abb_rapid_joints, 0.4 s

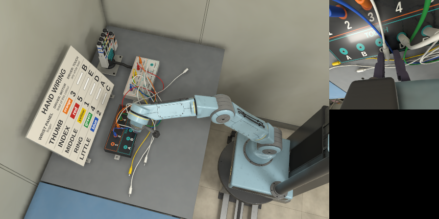R joints -5 41 18 55 -43 94 -5, 686 138 56, 14 0 -99, -6 -100 0, 19. Torso joints 236. Base. Camera 468 594 1296, 9 -43 -90, -97 -23 1
MoveAbsJ [-4.7,40.7,18.5,55.0,-43.1,93.9,-4.7], vmax, fine, tool0;
g_MoveTo 19.2;
Set_torso [236.3];
Set_base [0.0,0.0,0.0];

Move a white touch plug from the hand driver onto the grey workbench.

MoveAbsJ [-4.7,40.7,18.5,55.2,-43.1,93.7,-4.5], vmax, fine, tool0;
g_MoveTo 0.3;
